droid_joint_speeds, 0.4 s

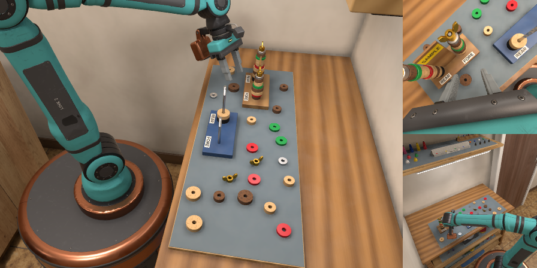R joints -35 -14 123 -26 64 -103, 496 193 96, 36 -23 -90, -54 -84 0, 50. Camera 497 -712 712, -8 70 -71, 99 12 0

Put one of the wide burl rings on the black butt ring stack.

[-0.04, 0.05, 0.06, -0.02, -0.10, 0.05, 0.54]
